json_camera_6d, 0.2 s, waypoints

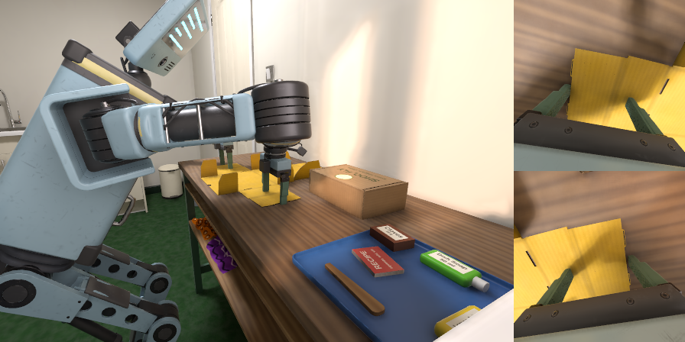R 54 71 802, 0 95 30, 44 27 -86, 100. L -141 -30 1190, 6 98 21, 43 16 -89, 100. Base. Camera 297, -3 -96 -26
{"right": {"position": [0.054, 0.071, 0.802], "rotation": [0.900, -0.128, 0.417, 0.436, 0.274, -0.857], "gripper": 0.100}, "left": {"position": [-0.141, -0.030, 1.190], "rotation": [0.901, -0.146, 0.409, 0.430, 0.163, -0.888], "gripper": 0.100}, "base": [0.000, 0.000, 0.000]}

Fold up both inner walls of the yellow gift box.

{"right": {"position": [0.052, 0.068, 0.807], "rotation": [0.896, -0.132, 0.424, 0.444, 0.291, -0.847], "gripper": 0.100}, "left": {"position": [-0.140, -0.031, 1.186], "rotation": [0.900, -0.144, 0.411, 0.430, 0.150, -0.890], "gripper": 0.100}, "base": [0.000, 0.000, 0.000]}
